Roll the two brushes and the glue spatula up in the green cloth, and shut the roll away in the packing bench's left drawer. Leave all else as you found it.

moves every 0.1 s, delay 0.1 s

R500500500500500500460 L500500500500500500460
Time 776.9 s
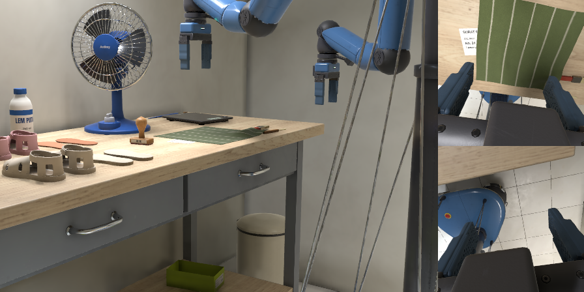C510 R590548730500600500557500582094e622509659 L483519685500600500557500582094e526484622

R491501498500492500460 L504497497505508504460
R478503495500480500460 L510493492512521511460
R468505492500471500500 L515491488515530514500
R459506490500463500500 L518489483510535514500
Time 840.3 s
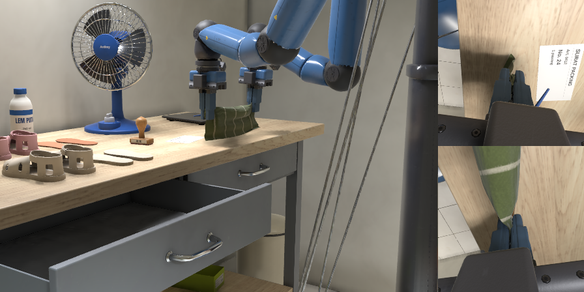C510 R528552699494600506419492558007e584519641 L493552649500600500419500559007e535500582

hold
hold
hold
hold
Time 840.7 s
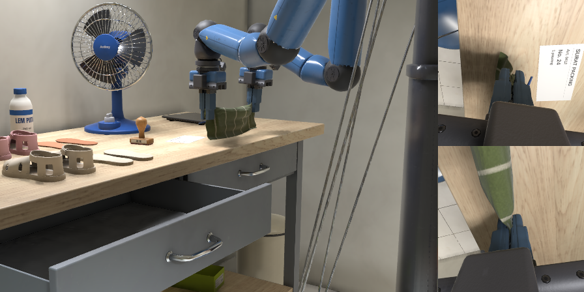C510 R528552699494600506419492558007e584519641 L493552649500600500419500559007e535500582

hold
R496500485499499501500 L495499485
R491500469 L491499469500499500500
R487499458 L488500458
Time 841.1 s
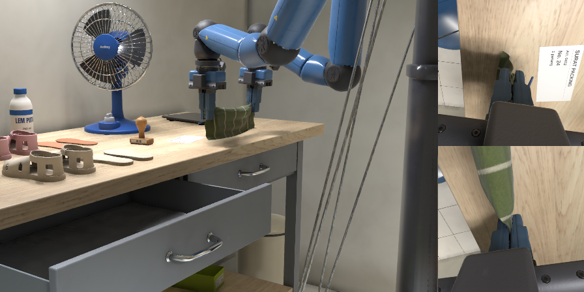C510 R526552695494600505419492558007e587519639 L492552645500600500419500558007e536503577

R485499452499500501500 L486500452
R485499450 L486500450
R486499451498499501500 L486500451
R486500452497499501500 L486500452
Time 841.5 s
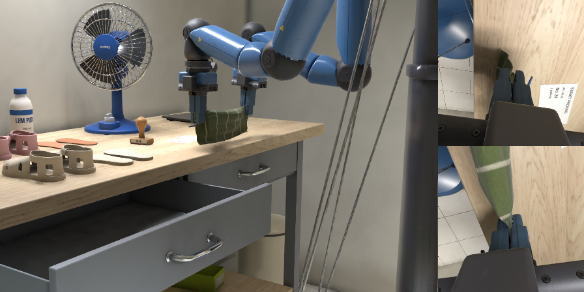C510 R521552676493600505419491558007e591519637 L486552627500600500418500558007e537508567

R485500452 L486500452500499501500
R485500451498500501500 L486500452
R485500450498499501500 L486500452500500501500
R485499450497499501500 L485500451501500502500
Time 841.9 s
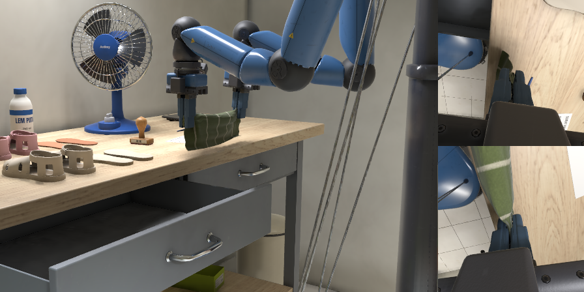C510 R514552652492600502418492557007e593519639 L479552603499600501418499557007e541514553

R485499451 L485500452501499502500
R485500451498500500500 L486500452500499502500
R485500451498500500500 L486500452500500503500
R485499451497499500500 L485499452499500502500
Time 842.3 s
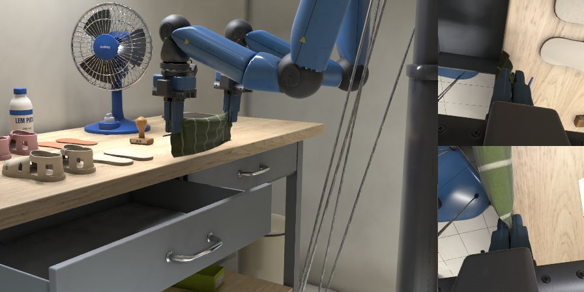C510 R507552630491600500418493557007e586519640 L473552581496600503418495557007e544516544

R485500451 L485500451
R485502451499500498500 L486502451499499499500
R485506452500500496500 L487506452498499498500
R486512454501499495500 L487513454498500498500
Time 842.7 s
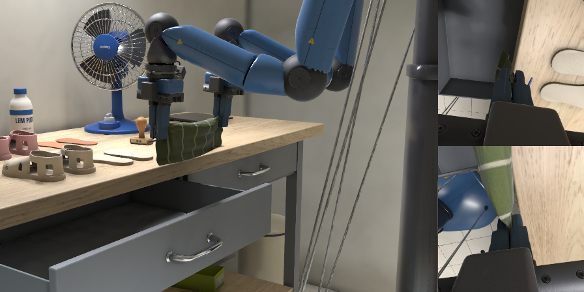C510 R501553609494600498417496556007e574518635 L467553559496600502417496556007e543516539

R488519456501499494500 L488520456499500497500
R488524459 L488524459
R489528464500500499500 L489528464
R494536478502500503500 L494535478501500503500
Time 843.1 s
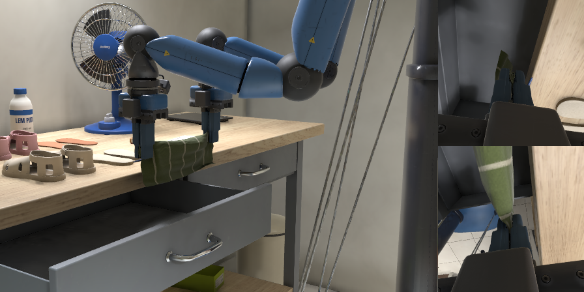C510 R495562590500600500417500556007e564515627 L461562540500600501417500556007e540516535

R498543492503500506500 L498542493503500506500
R500546500503500507500 L501545500504500507500
R500546502504500507500 L501545502504500507500
R500544501504500507500 L501543501504499507500
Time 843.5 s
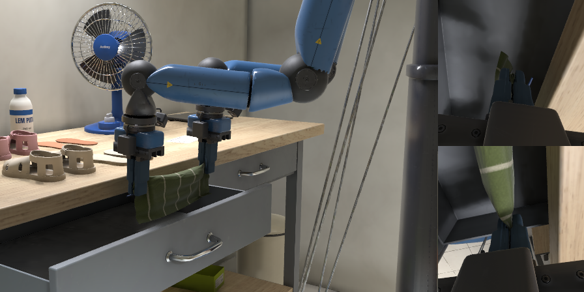C510 R494581586492600505417491555007e565516627 L460581536493600506418491556007e545517534

R501541499503500506500 L502540499503500506500
R508532495501500501500 L508531494501500502500
R516523490498500497500 L516523490498500498500
R520519487496500496500 L520518487497500496500
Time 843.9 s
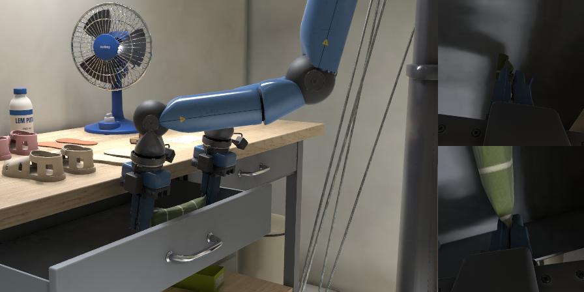C510 R497597584488599508418486555007e565515625 L463597535488599509418485555007e547517533

R522517486497500496500 L522516486497500495500
R521512486497500496500 L521512486497500496500
R517509488497500496524 L518509488497500497523
R510505494 L510505493498500498500
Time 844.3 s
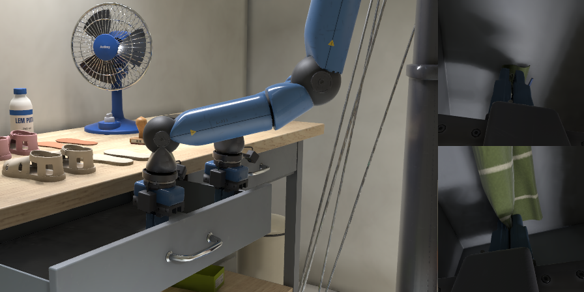C510 R506604578494600504417493556007e566515624 L472604529494600504417493556007e551518533

L503501498
hold
R500500500
hold
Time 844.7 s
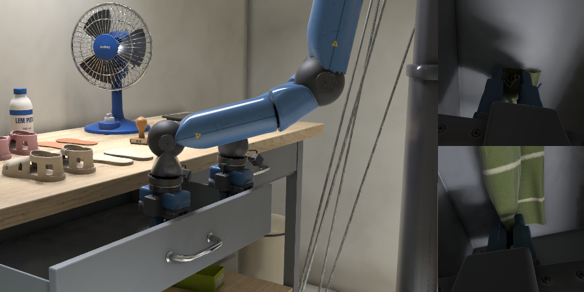C510 R507605577496600503417495556026e566516624 L474605527495600503417495556030e551518533

R500497500 L500498500500500500506
R499488501499500499500 L499487500
R497477502 L499474501
R495467505499500498500 L499462501
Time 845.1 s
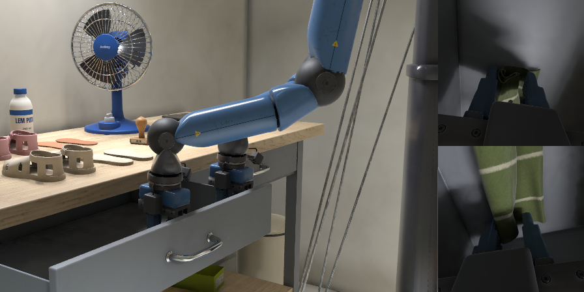C510 R507602577496600502417496556031e567516624 L473603527495600503417495556036e551518533

R494461508499500497500 L500454500
R491459511498500497500 L502452497
R489458514498500497500 L506455491
R488459516499500497500 L515468478501500500500
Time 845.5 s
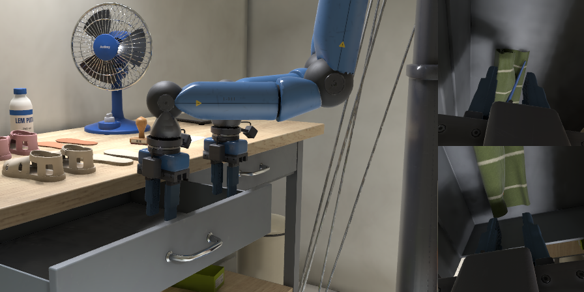C510 R504584582500600499417500556031e568517628 L474581527495600503417494556036e557519533

R488460517499500498500 L524483466
R489464516499500498500 L529494460
R491470513499500498500 L529499458
R494483507 L529501457
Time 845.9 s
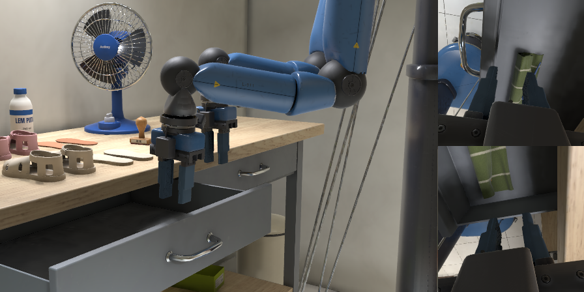C510 R499567589503600497417504556031e566516629 L484574512495600504417493556036e564519534

R498495503500500499500 L528503460501500501500
L520513478508501507500
L512525495514502513500
L509529503517502515500
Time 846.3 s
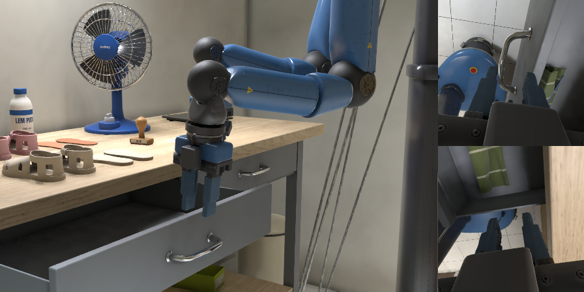C510 R498564590504600497417506556031e565516629 L494578499487598513419482556036e568519537

L508527504517501516500
L508526504516501516500
L507523503515502514500
L504513501509501508500
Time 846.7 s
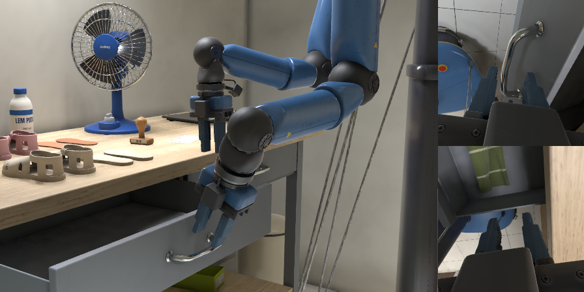C510 R498564590504600497417506556031e565516629 L498590501465586538429449549036e567519537

hold
hold
hold
R500499500500500500540 L497506504
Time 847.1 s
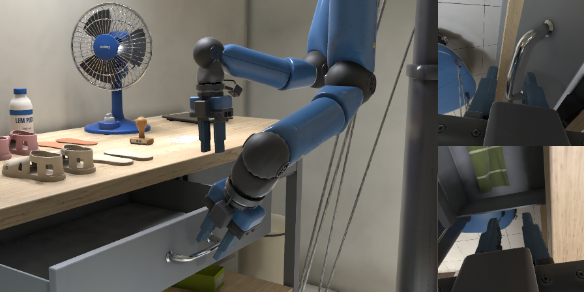C510 R498564590504600497417506556031e565516629 L498592501462582543431444546036e567519537

R500499500500500500540 L494513507
R500500500500500500540 L494513508
R500500500500500500540 L496510506
R500500500500500500540 L498505503
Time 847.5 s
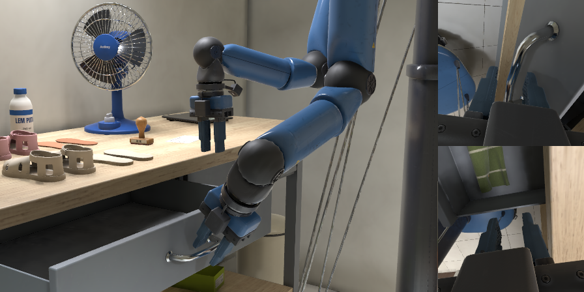C510 R498564590504600497417506556032e565516629 L496596504462582542431444546036e566519536

R500500500500500500540
R500500500500500500533
L500500500500500500464
L500500500
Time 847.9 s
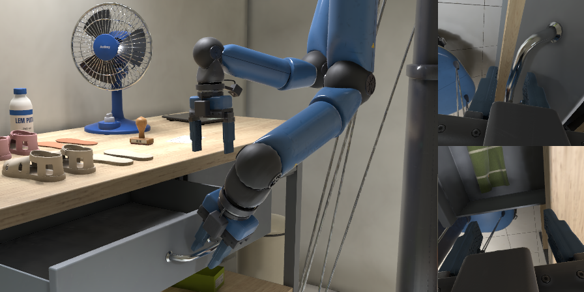C510 R498564590504600497417506556094e565516629 L496598504462582542431444546036e566519536

hold
hold
hold
hold
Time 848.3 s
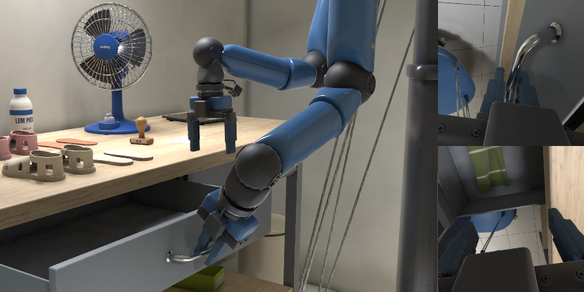C510 R498564590504600497417506556094e565516629 L495598504462582542431444546012e566519536

hold
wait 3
R501499499
hold
hold
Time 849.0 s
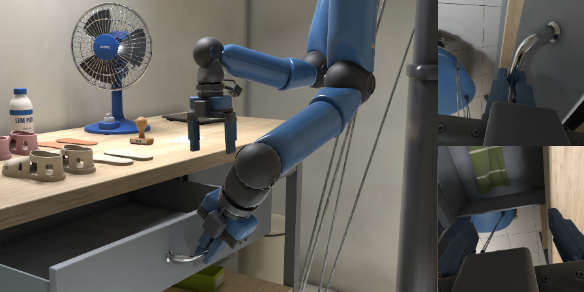C510 R498564590504600497417506556094e565516629 L495598504462582542432444547012e566519536

hold
L501500500500499500522
hold
hold
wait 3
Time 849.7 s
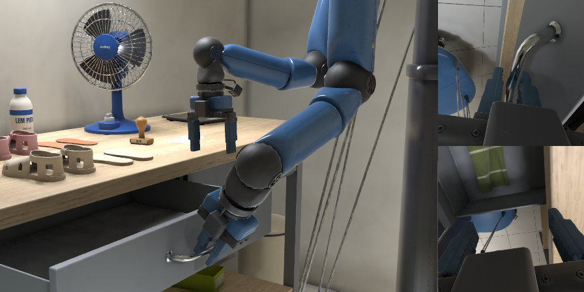C510 R498564590505600497417506556094e565516629 L496598504462582542431444547034e566519536

L503493496499500498500
L508479489496500496500
L506469488490499491500
L498465491483498484500
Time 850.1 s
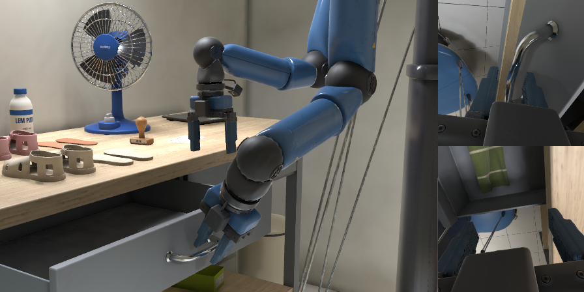C510 R498564590505600497417506556094e565516629 L498592501465586538429450549034e568519538

L491464495479498481500
L487463496478498480500
R503506495500500501496 L483471505482498485500
R511517484501500501500 L477485520491499492500
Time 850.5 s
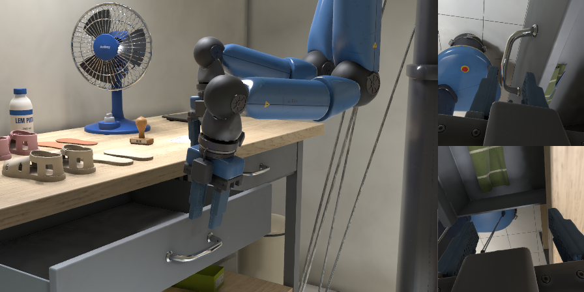C510 R498564590504600497417505556094e566516629 L494576499491599508418488556034e567519536

R516530479502500501500 L474495531498499497540
R516539479501500502500 L474498535500500499540
R513542484500500503500 L474500536500500499540
R507541492501500503500 L473502535500500498540
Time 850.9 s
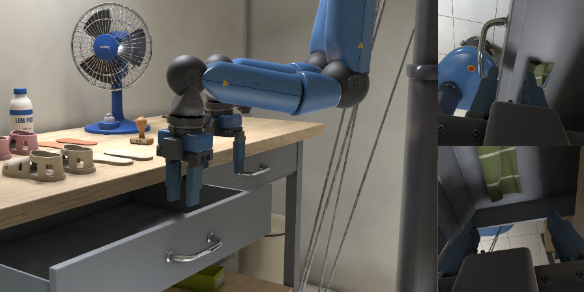C510 R504576582503600499417503556090e568517628 L484573511496600502417496556034e562519534

R502531497 L475512531500500498540
R499514499 L480526524500500499535
L486533517500500499500
L491533510
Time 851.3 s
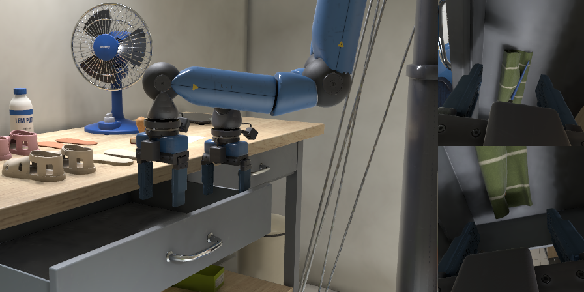C510 R505590580500600500417500556090e568516627 L472581525499600500417499556074e551518533

R501499500 L496525505500501500500
L499511502
hold
hold
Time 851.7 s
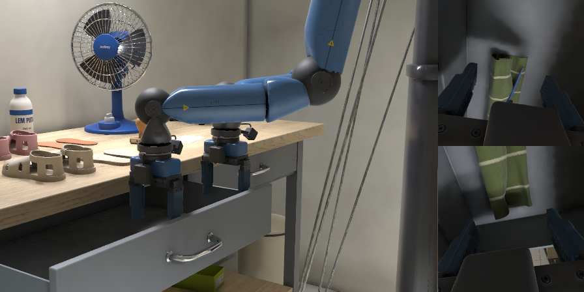C510 R505589580500600500417500556090e568516627 L470590527500600500417500556086e549518533

hold
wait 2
R499513496500500500497 L504513502
R499527493500500500497 L507527504
R499532494 L506533503
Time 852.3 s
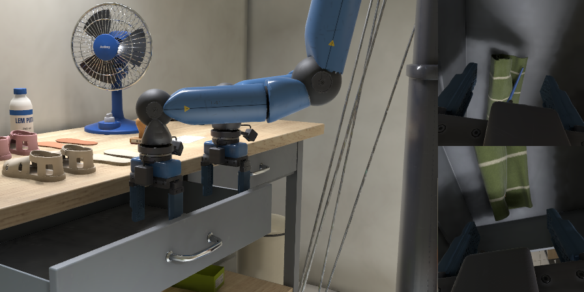C510 R505594578500600500417500556090e566516625 L472594528500600500417500556086e549518533

R499531497 L503531501
R499525499 L502524501
R500517500 L500517501
R501508500 L500508500
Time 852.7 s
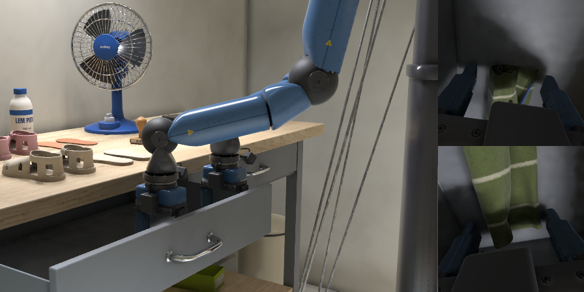C510 R505606577500600500417500556087e562514622 L473606529500600500417500556086e547517533

L501502500
hold
R500500500500500500460 L500500500500499500460
R500500500500500500460 L500500500500499500460
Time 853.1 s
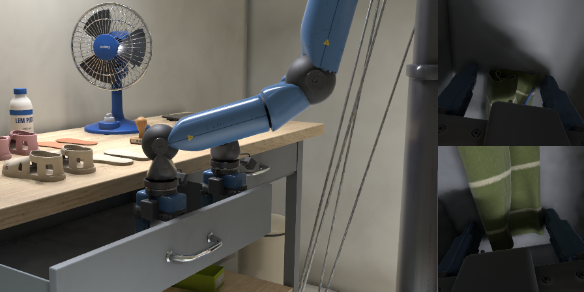C510 R505607577500600500417500556087e562514622 L473607529500600500417500556086e546517533

R500500500500500500460 L500500500500500500460
hold
R500499500500500500460 L500499500
R500499500500500500460 L500499500500500500460
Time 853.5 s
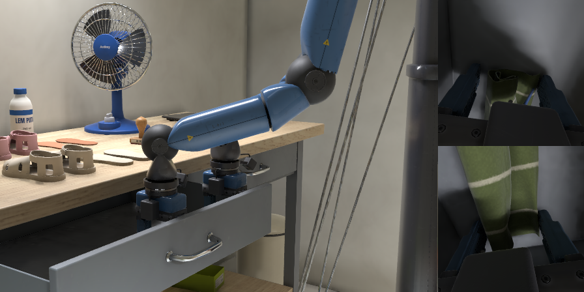C510 R505607577500600500417500556064e562514622 L473608529500600500417500556071e546517533

R500500500500500500490 L500499500500500500460
R500500500500500500490 L500500500500500500490
R500500500500500500490 L500500500500500500490
R500500501500500500490 L500500500500500500490
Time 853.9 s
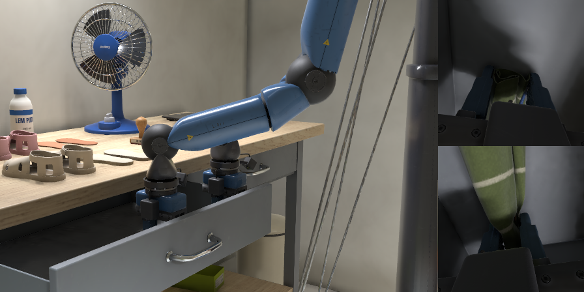C510 R505607577500600500417500556026e562514621 L473607529500600500417500556036e546517533

R500500500500500500490 L500500500500500500490
R500499500500500500490 L500500500500500500490
R500499500500500500493 L500499500500500500490
R500500500500500500493 L500499500500500500490
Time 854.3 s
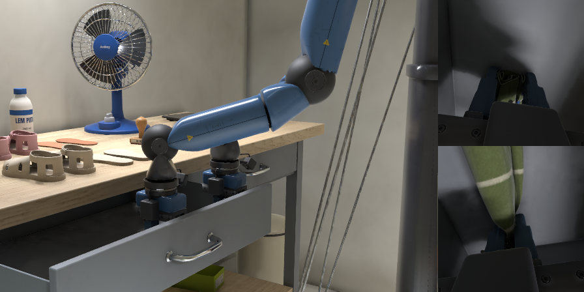C510 R505607577500600500417500556017e562514622 L473607529500600500417500556032e546517533

R500500500500500500490 L501500500500500500490
R500500500500500500490 L501500500500500500494
R501500500500500500490 L500500500500500500494
R501500500500500500494 L500500500500500500490
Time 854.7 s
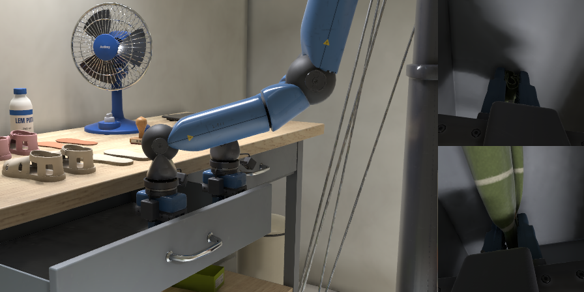C510 R505607577500600500417500556013e562514621 L473607529500600500417500556022e546517533

R500500500500500500493 L500500500500500500492
R500500500500500500493 L500500500500500500495
L500499500500500500494
L500499500500500500495
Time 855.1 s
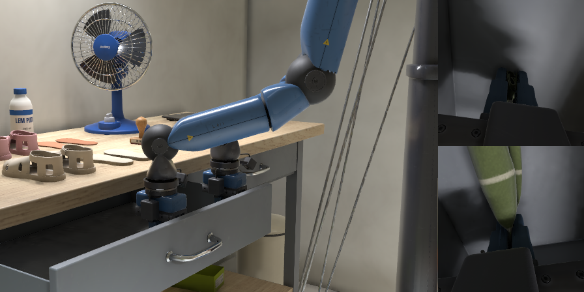C510 R505607577500600500417500556009e562514621 L473607529500600500417500556009e546517533

hold
L500500500500500500495
hold
hold
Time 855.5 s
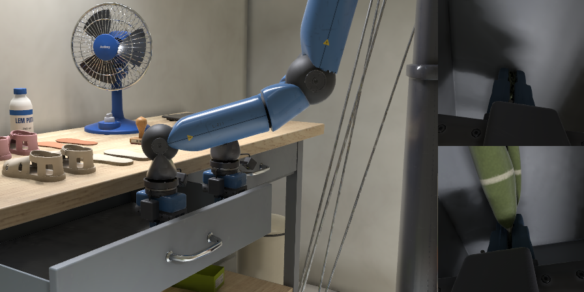C510 R505607577500600500417500556009e562514621 L473607529500600500417500556009e546517533

hold
hold
hold
hold
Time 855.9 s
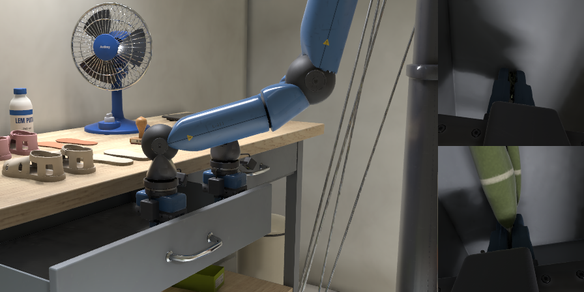C510 R505607577500600500417500556009e562514621 L473607529500600500417500556009e546517533

hold
hold
hold
hold
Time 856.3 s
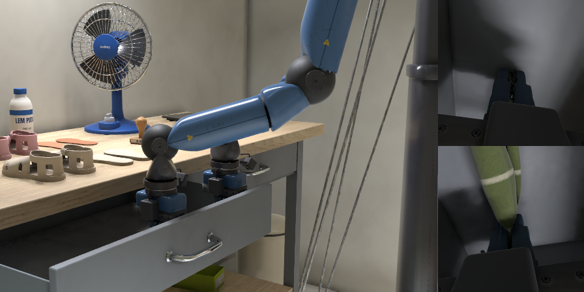C510 R505607577500600500417500556009e562514621 L473607529500600500417500556009e546517533

hold
hold
hold
hold
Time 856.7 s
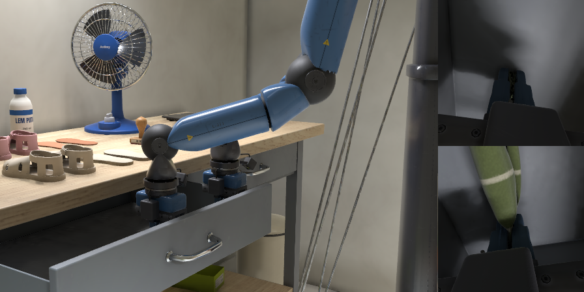C510 R505607577500600500417500556009e562514621 L473607529500600500417500556009e546517533

hold
hold
hold
hold
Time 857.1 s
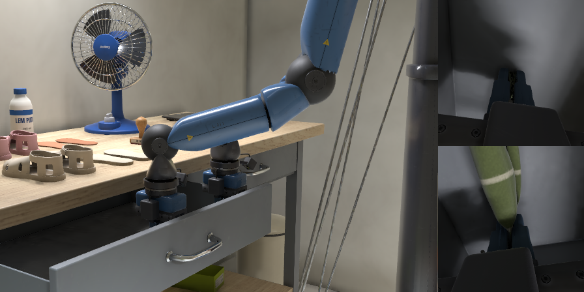C510 R505607577500600500417500556009e562514621 L473607529500600500417500556009e546517533

hold
hold
hold
hold
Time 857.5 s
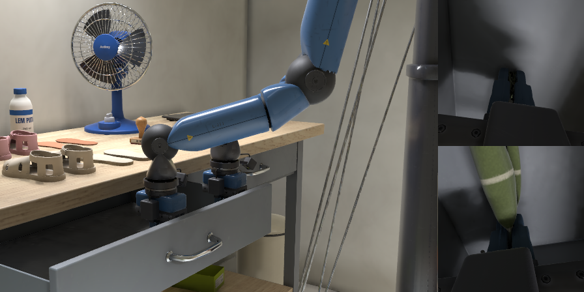C510 R505607577500600500417500556009e562514621 L473607529500600500417500556009e546517533

hold
hold
hold
hold
hold
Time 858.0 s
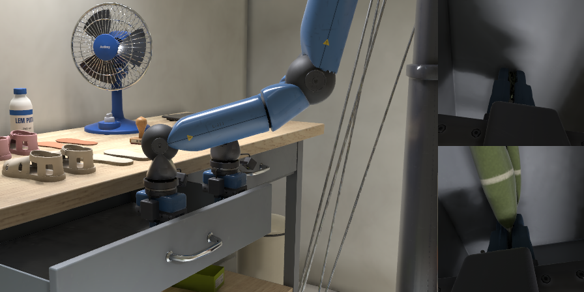C510 R505607577500600500417500556009e562514621 L473607529500600500417500556009e546517533

hold
hold
hold
hold
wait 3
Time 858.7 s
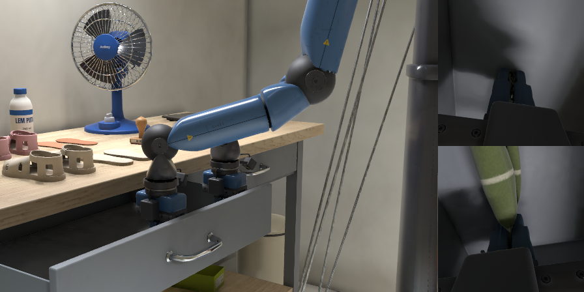C510 R505607577500600500417500556009e562514621 L473607529500600500417500556009e546517533

hold
hold
hold
hold
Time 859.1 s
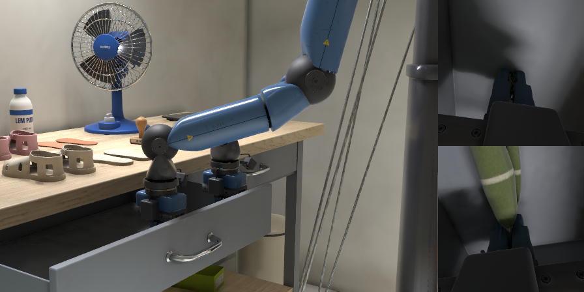C510 R505607577500600500417500556009e562514621 L473607529500600500417500556009e546517533

hold
hold
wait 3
R500499500497500496500 L500499500497500496500
R500498500494500492500 L500499500494500491500
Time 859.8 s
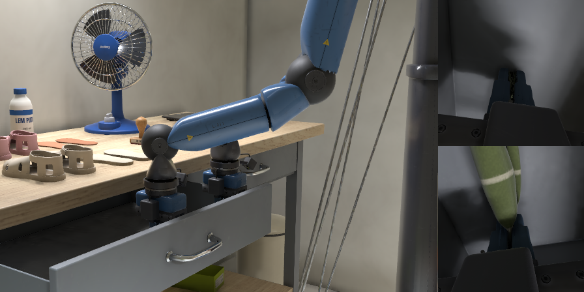C510 R505607577501600499417501556009e561514622 L473607528501600500417501556009e545517533

R500498500493500490500 L499498500493500490500
R500499500493500489500 L500498500493500490500
R499498500493500490500 L500498500493500490500
R500498500494500491519 L500498500494500490520
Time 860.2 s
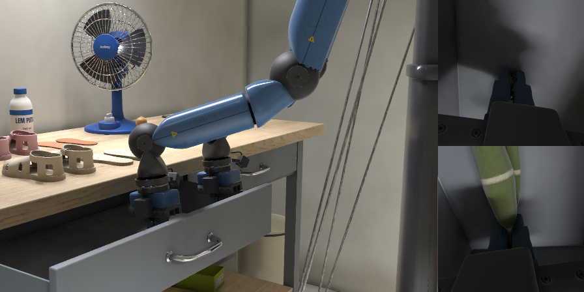C510 R505607577514598490418517555009e556512621 L473607529514599490418517555008e537515534

R501498500497500494500 L500498500496500494500
R501499500499500498500
hold
hold
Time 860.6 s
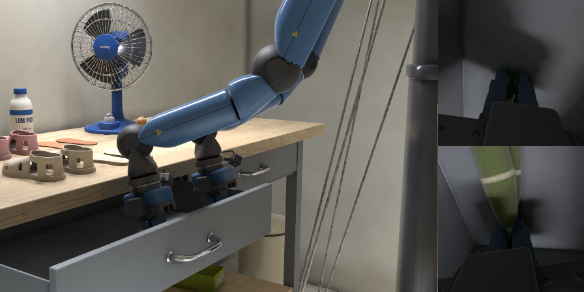C510 R505606577523596484420528554022e552510621 L473606528523596484420528553027e530512535

hold
R499500501 L500501501
R498496502501500501500 L499497502501500501500
R496492503502500503500 L497492503502500503500
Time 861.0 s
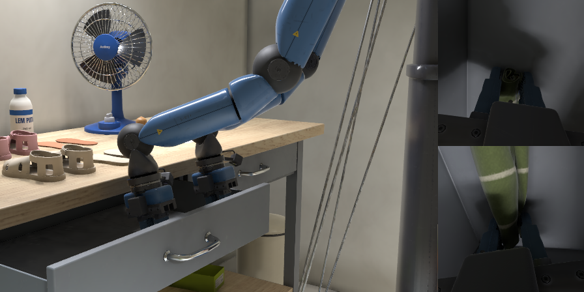C510 R505606577523596485420527554028e553511621 L473606529523596485420528553028e531513535

R496488502503500504500 L496488503503500504500
R497485502503500504500 L497485502503500504500
R498478502502500504500 L498478502503500505500
R498470503503500504540 L499471502504500506540
